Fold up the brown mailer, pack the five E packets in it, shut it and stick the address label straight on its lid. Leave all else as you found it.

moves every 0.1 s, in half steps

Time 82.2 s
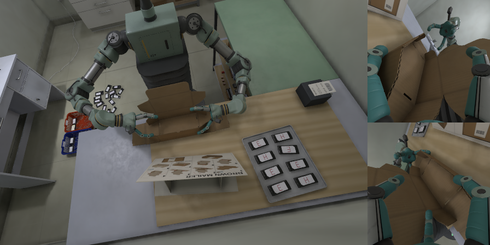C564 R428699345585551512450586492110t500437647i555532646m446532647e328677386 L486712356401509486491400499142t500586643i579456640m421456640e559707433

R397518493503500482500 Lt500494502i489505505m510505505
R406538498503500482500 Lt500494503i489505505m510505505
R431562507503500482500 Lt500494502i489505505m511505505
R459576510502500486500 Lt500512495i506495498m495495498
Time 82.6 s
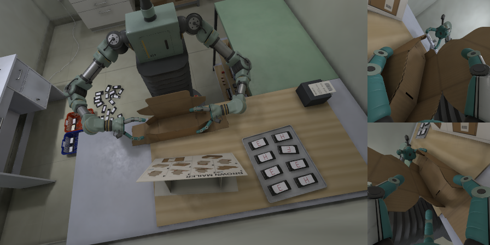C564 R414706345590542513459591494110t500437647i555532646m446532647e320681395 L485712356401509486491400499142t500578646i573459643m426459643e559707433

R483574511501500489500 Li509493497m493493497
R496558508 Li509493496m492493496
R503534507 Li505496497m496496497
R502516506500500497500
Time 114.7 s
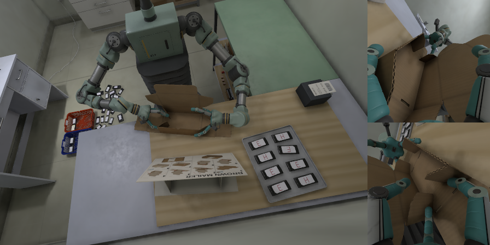C564 R440720362584553487448585508085t500450647i544525647m456525646e326696396 L486712355402509515491400501142t500594638i584452637m418453637e551700416

hold
Rm499500501
hold
Ri501499500
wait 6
Ri501499500
hold
hold
hold
Rm498501500
hold
hold
Ri500499500
hold
hold
hold
Rm499500500
Ri501498501
hold
hold
hold
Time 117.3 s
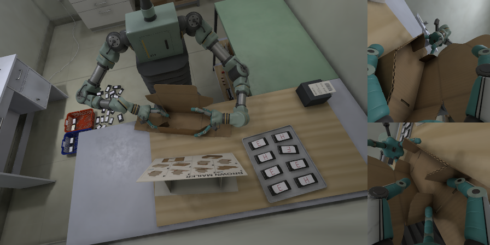C564 R440720362584553487448585508085t500450647i543525647m456525647e326696396 L486712355402509515491400501142t500594638i584452637m418453637e551700416

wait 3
R494496502t500504500i497497500m503498500
R485496504t500512500i490494500m510494500
R469492507t500512500m510494500
R452490510t500512500i489494500m510494500
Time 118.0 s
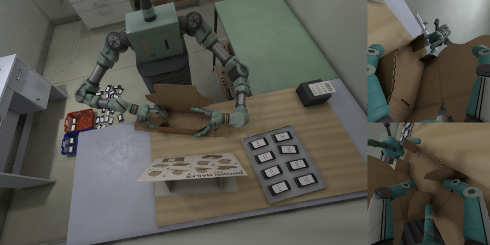C564 R437719362584553487448585508064t500461647i535520647m464520647e324696397 L486712355402509515491400501142t500594638i584453637m418453638e551700416

R434486514502500499500t500513500i489494500m510494500
R423482519t500513500i489494500m511494500
R412474527505504496500t500513500i488493500m511494500
R402472535505508493500t500506500i494497500m511494500
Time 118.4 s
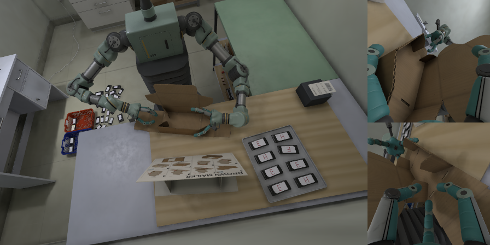C564 R424716365584552487449585510035t500476647i522513647m476514647e315689406 L486712355402509515491400501142t500594638i584453637m418453638e551700416

R395474541505510493500t500505500i494497500m505497500
R391484546507512492500m504497500
R391498549508512494500t500505498i493496497m504498498
R393512552509512492500t500501500i498499500m502499500
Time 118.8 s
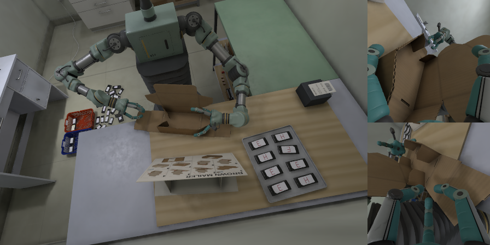C564 R406714373585549483453587517023t500481646i516510646m482510646e301676423 L486712355402509515491400501142t500594638i584453637m418453638e551700416

R401522549511512494500
R408530546509512495500i502501501
R420538538507512497500
R434546533506510495500
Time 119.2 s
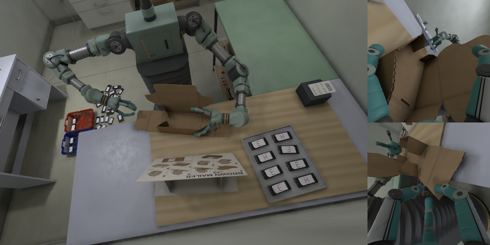C564 R391720380585548480457587524025t500480647i518510647m482510647e296659434 L486712355402509515491400501142t500594638i584453637m418453638e551700416

R452554526505510496500
R471562521503508495500
R485570517503506497500
R496574514503504497500
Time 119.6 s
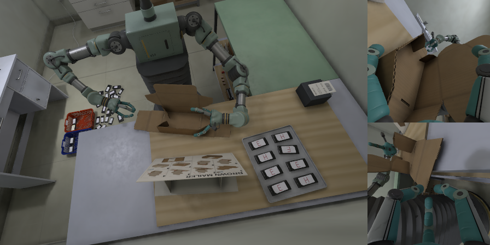C564 R386731382586546477461588528025t500480647i518510647m482510647e296659435 L486712355402509515491400501142t500594638i584453637m418453638e551700416

R499574511502504499500
R500572510502504499500
R500558510502504499500
R501542507
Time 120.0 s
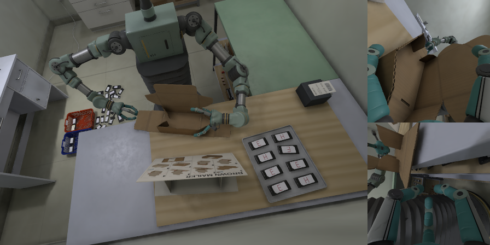C564 R386742384586545475463588530025t500480647i518510647m482510647e297668434 L486712355402509515491400501142t500594638i584453637m418453637e551700416

R501524504
hold
hold
hold
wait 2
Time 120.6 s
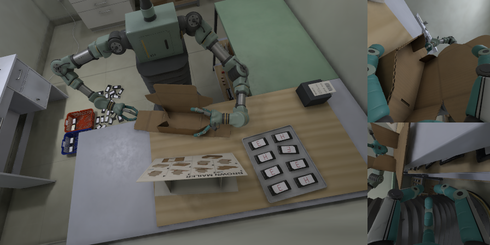C564 R386745384586545475463587531025t500480647i518510647m482510647e297670433 L486712355402509515491400501142t500594638i584453637m418453638e551700416

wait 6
R505498503
R515498503500502500500
R531500503
R542498502500504500500
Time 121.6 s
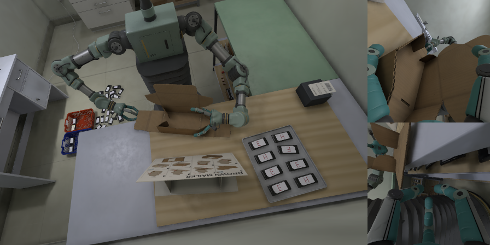C564 R388745384585545475463587531025t500480647i518510647m482510647e297672433 L486712355402509515491400501142t500594638i584453637m418453637e551700416

R542488502
R535476502500504500500
R522460502
R514446502
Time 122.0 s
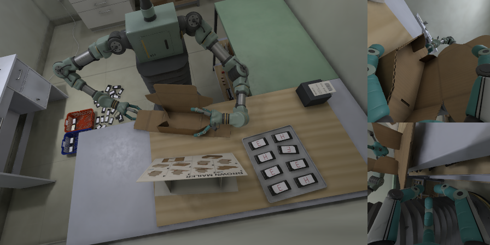C564 R394742383585545473463587532025t500480647i518510647m482510647e298673432 L486712355402509515491400501142t500594638i584453637m418453637e551700416

R509438498
R507436497498498501500
R508436491497496500500
R510438487497494500500t500499500
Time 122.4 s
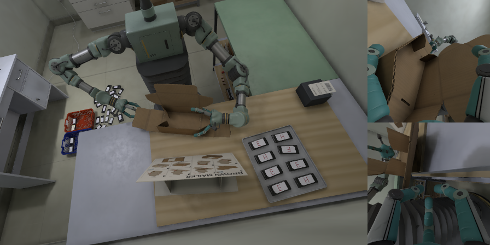C564 R396732382585545473463588531025t500480647i518510647m482510647e297667432 L486712355402509515491400501142t500594638i584453637m418454638e551700416

R513440482497492503500
R517444476495492504500
R520448471494490505500t500499500
R522452467492488506500
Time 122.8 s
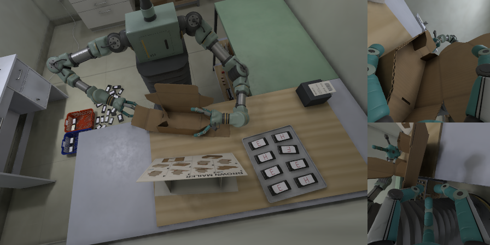C564 R398723379586546476461588527025t500480647i518510647m482510647e297665431 L486711355402509515491400501142t500594638i584453637m418454638e551700416

R524454463491484508500e511510463
R527458460488482507500e516512453
R530460458486480508500t500499500
R530466461485478507500
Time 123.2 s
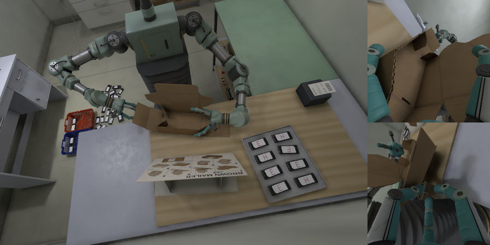C564 R402716372586548482455588517025t500480647i518510647m482510647e299667425 L486712355402509515491400501142t500594638i584453637m418454638e551700416

R523472468488482507500
R518480478491486505500
hold
R505492496
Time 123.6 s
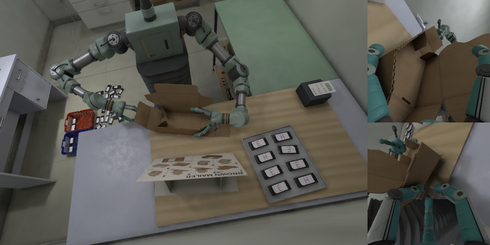C564 R406713367586550487451587508025t500479646i518510647m482510647e302668419 L486712355402509515491400501142t500594638i584453637m418454638e551700416

hold
hold
hold
hold
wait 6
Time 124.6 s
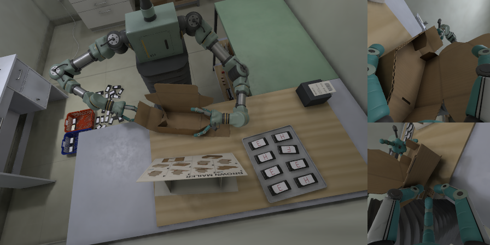C564 R406712367586550487451587507025t500479646i518510647m482510647e302669419 L486712355402509515491400501142t500594638i584453637m418454638e551700416

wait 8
Rt500501500
hold
hold
hold
Rt500499501
hold
hold
Rt500499500
hold
hold
hold
hold
hold
hold
Rt500499500
Rt500497499i502501500m498501500
R500502500t500488499i509505500m491505500 Lt500501499i498500501m501499500
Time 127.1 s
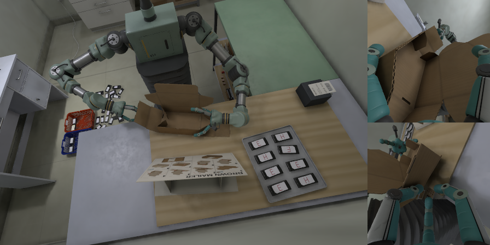C564 R406712367586550487451587507027t500478646i519511647m481511647e302669419 L486712355402509515491400501142t500594638i584453637m418454638e551700416

R499506498t500477499i516509500m484509500 Lt500504497i501498499m497497498
R498514494500498500500t500473498i517510500m483510500 Lt500507495i504496497m494496496
R497518493500496500500t500477498 Li504496497m494496496
R497520493t500485498 Lm496497497
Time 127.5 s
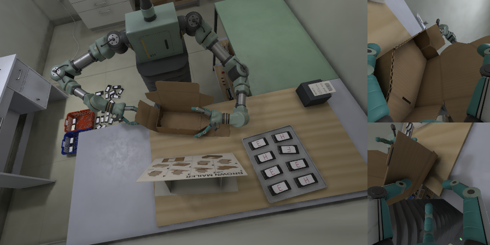C564 R405715366586550488451587507072t500450644i536521647m464521647e302670418 L486712355402509515491400501142t500601634i588450634m412450634e551700416

R497516493 Li502498498m497497498
R497514497t500498501
R500512500t500502502
R513500500t500504502
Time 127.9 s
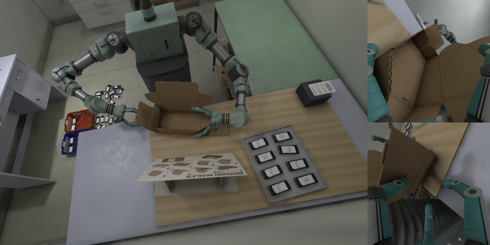C564 R405718365586550489451587507076t500448645i537522647m463521647e303671417 L486712355402509515491400501142t500601633i589449633m410448632e551700416

R530484499t500505502 Lm501501500
R543470496t500505502 Li500499500m501501501
R552464494498498501500t500505501 Lm502501501
R555466495t500504501
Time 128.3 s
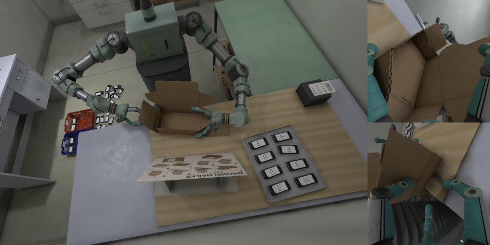C564 R411714364586550489451587506071t500456647i537522647m463521647e305672413 L486712355402509515491400501142t500601633i589448633m411449633e551700416

R560468495 Li499501500
R563474495t500501500
R565480494 Li499501501
R563486493501502504500
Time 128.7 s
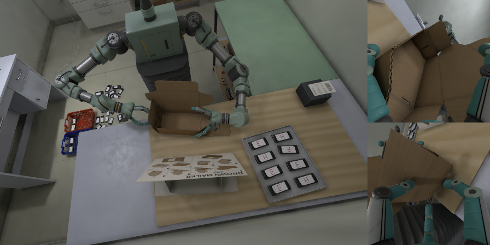C564 R422710363586550489450587506069t500458647i537522647m463521647e309673405 L486712355402509515491400501142t500601633i588449634m412449634e551700416

R562492494500502510500
R556498496502500519500
R547502498504500527500e553480432
R537506498505500535500t500498500e557470431
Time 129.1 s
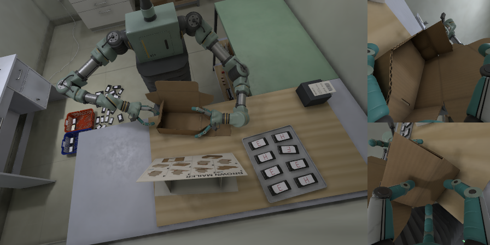C564 R430710362580559490441581507068t500459646i537522647m463521647e317672396 L486712355402509515491400501142t500601633i589449633m412449634e551700416

R532506498504500537500t500497500
R526508500504500540500 Li499501501m499500500
R520508499504500543500t500496501
R516508500505502545500
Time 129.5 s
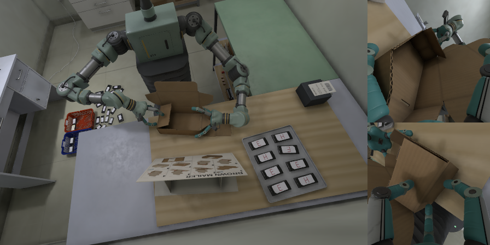C564 R434712361565576492425565509070t500457647i537522647m463521647e326666385 L486712355402509515491400501142t500601633i589449633m411449633e551700416

R513510500505502545500 Li499501501
R510514502505500542500 Lm501501501
R508520501504500540500t500499500
R505520503505500535500 Li498501501m502501501
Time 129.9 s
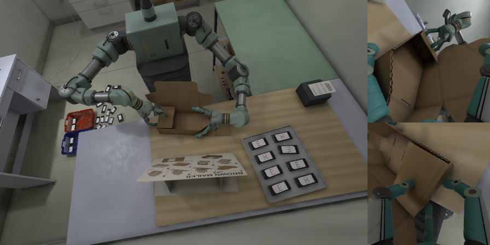C564 R435715361546589494412546511070t500456647i537522647m463521647e337659377 L486712355402509515491400501142t500601633i589449633m411449633e551700416

R504518502503500526500
R501512502503500516500
R500506503t500501500
Rt500501500
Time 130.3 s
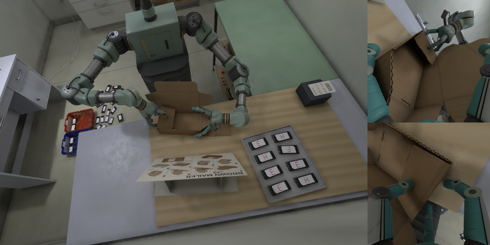C564 R435717361538592495408538512070t500456647i537522647m463521647e343657373 L486712355402509515491400501142t500601633i587450634m412450634e551700416

hold
Lm501499500
Rt500501500
hold
Rt500502500
L495496504i500499500
Lm500499500
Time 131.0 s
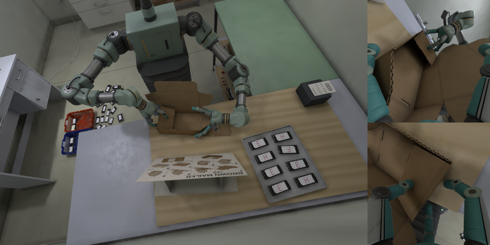C564 R435717361538593495408538512070t500456647i537522647m463521647e343656373 L486712355402509515491400501142t500601633i588450634m413449634e551700416

hold
hold
R497502500500498500500i498498500m502499500
R497506497499496498500t500501500i495497500m505497500
R497510497t500500501
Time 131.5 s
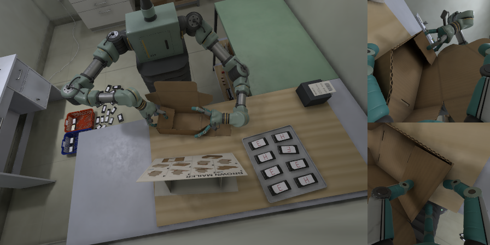C564 R435718361538592495408538511067t500457647i535520647m465521647e343657373 L486711355402509515491400501142t500601633i588449633m412448634e551700416

R496512498500498497500t500500501i495497500m505497500 Li500501501m500501501
R496512501t500500499i495497500m505497500
R496512501500500497500t500501500i495497500m505497500 Li499501501
R496512501t500501500i495497500m505497500
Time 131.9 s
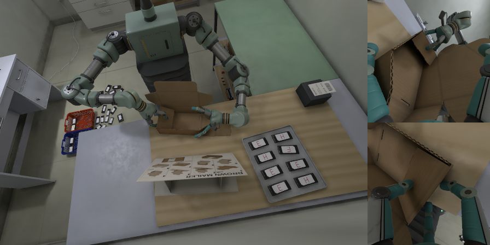C564 R435719361540592496409540510059t500456646i529517647m471517647e342659374 L486712355402509515491400501142t500601633i589449633m411449634e551700416

R494512502t500500501i495497499m505497499
R494512502t500500499i495497500m505497500
R495512504t500501500i495497500m505497500 Lm502501500
R497510503t500501500i496498500 Li498501501
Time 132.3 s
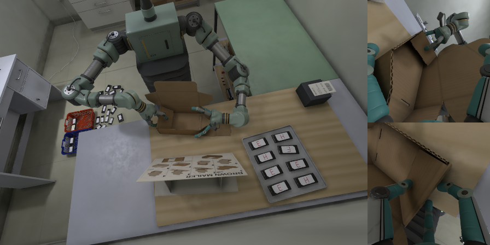C564 R434721361540591495409541510051t500455646i524514647m476514647e341660374 L486712355402509515491400501142t500601633i589449634m411449634e551700416

R497510503500500503500t500500501i495497500m505497500
R497508503501500504500i495497500m505497500
R497510503i495497500m505497500
R497508503501500504500t500501500i495496500m505497500 Lm498499499
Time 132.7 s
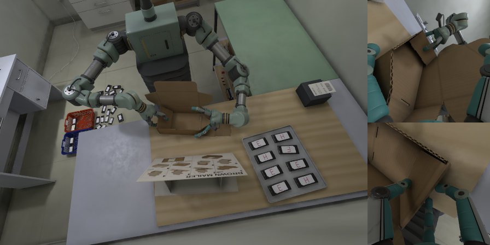C564 R434723361539592496409539510045t500453647i519512647m481512647e342660374 L486712355402509515491400501142t500601633i587450634m414450635e551700416

R497508503501500504500i495496499m505496499
R497506503501500507500t500501499i495496499m505496499 Li500500501m498498499
R497504503502500509500t500501499i494496499m505496499
R497502503500500510500t500501500m505497500
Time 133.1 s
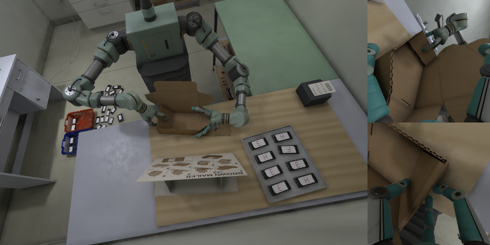C564 R433724361536593496407537510038t500452646i514509647m486509647e343660373 L486711355402509515491400501142t500601633i589449634m411449633e551700416

R500500503500500510500i495497500m504497500 Li499500501
R500500503500500510500t500501500i495497500m505497500
R501500502502500512500t500501500i495497500m505497500 Li498501500
R501500502502500512500i495496499m506496499 Li498501501m501501500
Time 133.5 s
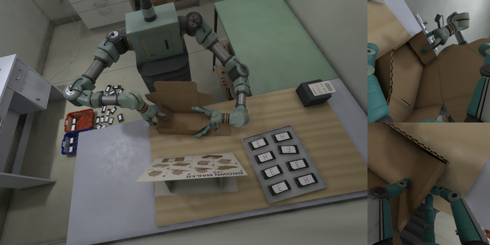C564 R433724361531595497406531510033t500450647i510507648m490507648e345658372 L486711355402509515491400501142t500601633i589449634m411448633e551700416

R501500502502500512500t500501500i494496499m506496499 Li498501501m501501501
Rt500507500i492494495m508494495
R501500502499500506500t500520496i479486483m521486483
Rt500532491i468480469m532480469
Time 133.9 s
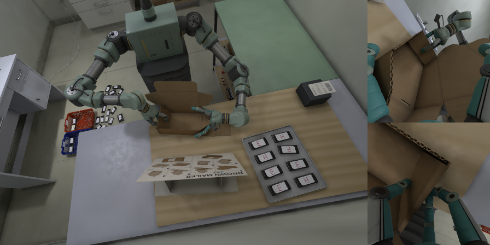C564 R433724361526596497404526511023t500455646i506504646m494504646e348657371 L486711355402509515491400501142t500601633i588449634m411449633e551700416

Rt500532490i467480466m533480466
Rt500527490i464482467m536481466 Lm502501501
Ri464481467
R501494502499500496500i464481466m537481466 Lm503501501
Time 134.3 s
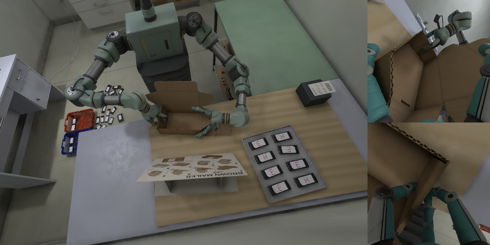C564 R433725361525597497404525511013t500466645i504501645m495501646e349656371 L486711355402509515491400501142t500601633i588449634m411450634e551700416

R501496502499500493500t500526489i463480464m538480464 Lm502500501
R501496502499500486500 L495498504
R500498500497498480500t500526489i462480463m538480463
R498500501496498473500t500525489i461481462m539481462
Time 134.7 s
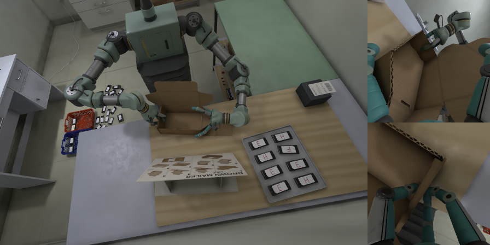C564 R432725361529596497405529511010t500470644i504498646m496498646e346658372 L486711355402509515491400501142t500601633i588449634m412450634e552699416

R497500500495498468500t500523490
R497500500495500465500t500520491m539483462 Lm502499501
R497502500495500465500
R499500498495498468500t500523489 Li498499501
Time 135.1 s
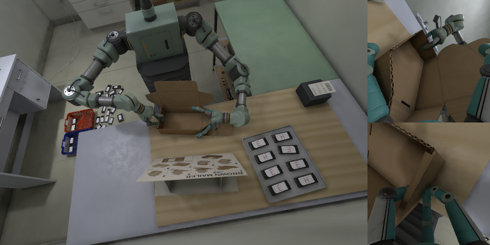C564 R432725361544590495411544510010t500471644i504497646m495497646e337664377 L486711355402510515490400501142t500601633i589450634m411450633e552699416

R499500498496498475500 Lm503498501
R502500499498500481500
hold
Lm503498501
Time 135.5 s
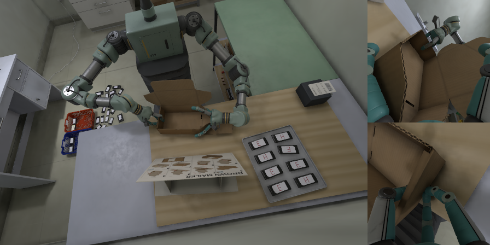C564 R432726361551586495415551509010t500471645i504497646m495497646e333667380 L486711355402510515491400501142t500601633i589449634m411449633e551699416

Lm503498501
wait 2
R504496499499500496500 Li497499501
R504496499497500500500e506494495
R504496499499500508500 Lm504499501
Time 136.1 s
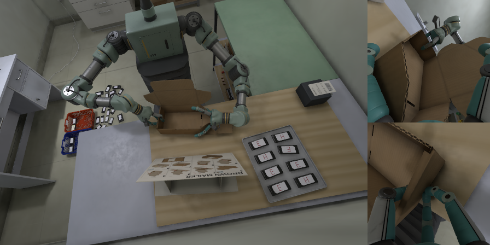C564 R432726361549587495414550509010t500471644i504497646m495497646e334666379 L486711355402509515491400501142t500601633i588450634m412449633e551699416

R506496501501500517500 Lm504499502
R506496501502500524500 Li498498501
R506496501503500529500
R506496501502500532500
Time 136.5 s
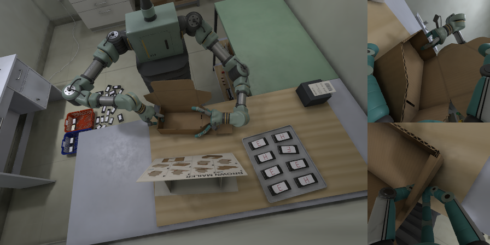C564 R432725361536593496407536510010t500473644i504496646m495496646e341661375 L486711355402509515491400501142t500601633i589448633m412448633e551699416

R506498501502500534500
R506500501503500536500t500521490 Li497500502m503500502
R504500502503500536500
R504502502505500535500 Li497501502
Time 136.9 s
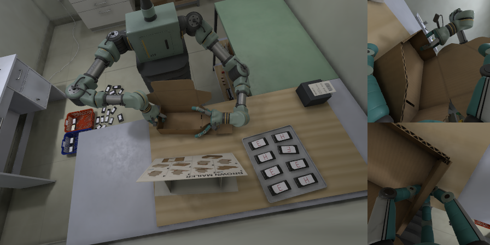C564 R432725360516599498402516510009t500475642i504495646m495495646e352654369 L486711355402509515491400501142t500601633i589448633m412448633e551700416

R503504503504500533500
R501504502503500526500t500519492
R500506503502500519500t500518492 Li497501502m504501502
R497506503502500512500
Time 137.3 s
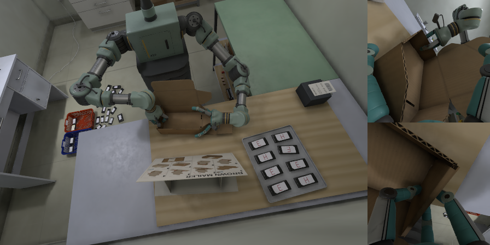C564 R432724360502600499401502510008t500476642i504496646m495496646e362649366 L486711355402509515491400501142t500601633i588449633m412449634e551700416

Li497501502
Lm502501502
Li497501502
hold
Li497501502
R497506503t500509497i477491484m523491484
R497504503t500499500i499500500m501500500
Ri501501500m499501500
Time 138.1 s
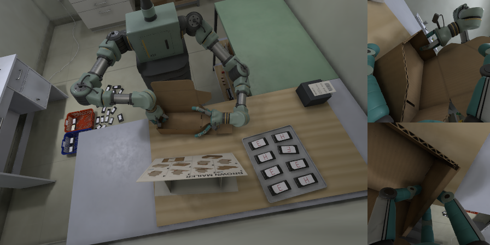C564 R432724360501600500401501510009t500476642i505496647m495496647e363648366 L486711355402509515491400501142t500601633i588449634m412449634e551700416

R497502503t500498500i502501499m498501499 Li498501502
R500494503t500497500i502501499m498501499
R503484503t500490502i509506499m492506499
R507470502499500496500t500478504i521516500m479516500
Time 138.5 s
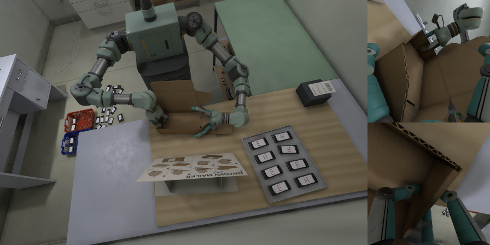C564 R432724360500600500401500510015t500471642i509499646m491499647e364648366 L486711355402509516491400501142t500601633i588450634m412449634e551700416

R511454501t500483504i526520499m474520499
R513440500498498494500t500492503i518515500m482515500 Li498500501
R513430500499498496500t500502501i507507500m493507500
R514426502t500505500i500501500m501501500
